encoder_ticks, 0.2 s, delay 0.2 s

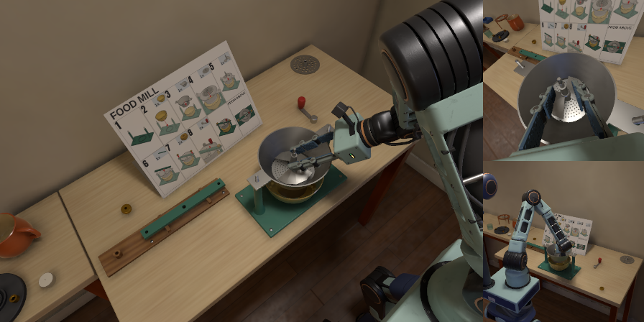R joints -14 36 -50 137 101 71 28, 473 -34 162, 60 48 -64, 63 -78 1, 41. Torso joints 374. Base. Camera 164 343 850, 48 -31 -82, -64 -76 -8
1892,2454,1474,3609,3196,2858,2361,41,374,0,0,2048

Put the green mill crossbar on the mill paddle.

1891,2445,1468,3610,3186,2856,2365,50,375,0,0,2048
